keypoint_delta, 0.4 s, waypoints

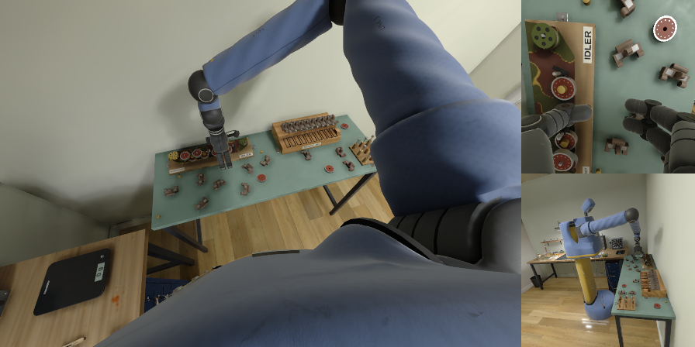R -169 654 500, 0 100 1, 27 1 -96, 46, tips 0 -35 159, 15 34 160, -15 33 160. Base. Head -16 57. Camera 1532, 0 84 54, 100 0 0

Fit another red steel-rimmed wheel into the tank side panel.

R652536450502500498502499498t500500500i500500500m500500500 B500500500
